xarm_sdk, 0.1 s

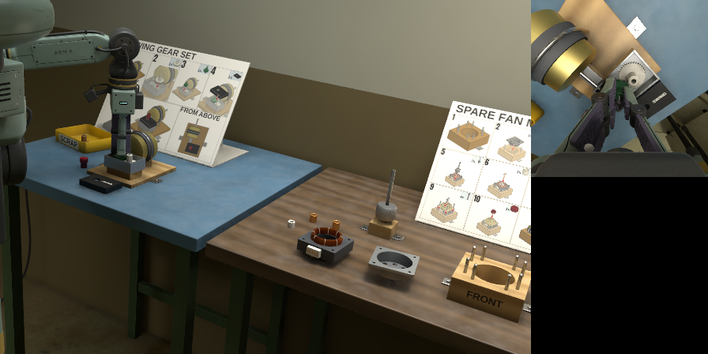R 665 78 77, 0 0 -100, -72 -69 0, 9. Base. Camera -435 -844 554, 84 41 -34, 47 -88 10
arm.set_servo_cartesian([664.5, 78.3, 76.7, -180.0, 0.1, -46.2])
arm.set_gripper_position(63)
base.move(0.0, 0.0, 0.0)

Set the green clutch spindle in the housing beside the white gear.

arm.set_servo_cartesian([664.6, 78.4, 75.7, -180.0, 0.1, -46.2])
arm.set_gripper_position(142)
